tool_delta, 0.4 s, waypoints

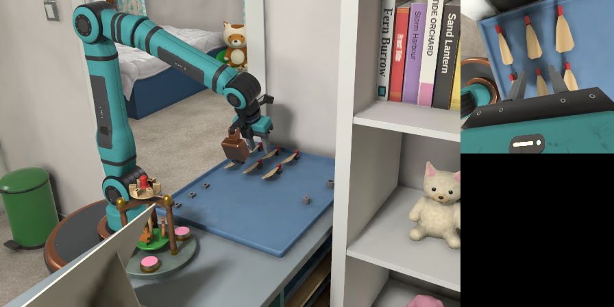R 56 638 1417, 20 93 30, 82 0 -57, 44. Camera 1494, -2 42 91, 100 6 0

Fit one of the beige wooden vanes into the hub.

R497500507499500501500
